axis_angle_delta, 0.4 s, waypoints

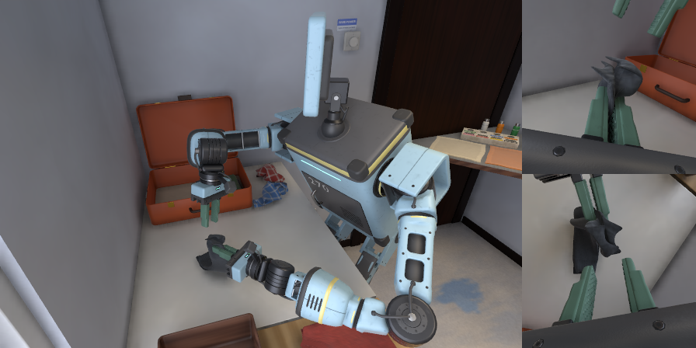R 529 -86 232, 22 8 -97, 91 35 23, 30. L 531 -52 148, 37 -93 0, -93 -37 -3, 5. Base. Camera 792 557 773, -50 -71 -50, -81 59 -3

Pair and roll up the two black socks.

right position: 0.1 -0.8 1.3; rotation: -0.47 0.88 0.00 1.6
left position: 0.0 0.0 0.0; gripper: 0.0
base: 0.0 0.0 0.0
